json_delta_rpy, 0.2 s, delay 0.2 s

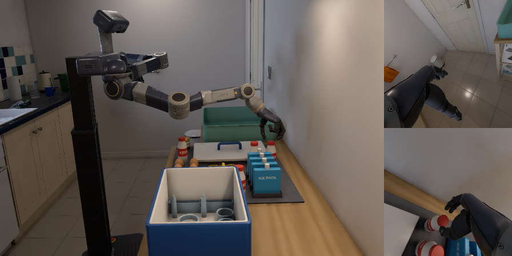R 741 -355 154, 0 -1 -100, 95 -33 0, 44, tips 15 17 124, 24 77 125, 6 77 125, -10 40 66, -22 39 60. L 163 629 272, 0 0 -100, -71 -71 0, 96, tips 15 12 123, 21 -106 124, 4 -106 125, -13 -107 122, -28 -104 102. Base. Camera 176 -1744 612, 14 95 -27, 99 -16 -4

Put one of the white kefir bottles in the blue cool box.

{"right": {"position": {"x": 0.5, "y": -0.1, "z": -6.5}, "rotation": {"roll": 0.7, "pitch": 0.0, "yaw": -0.5}}}
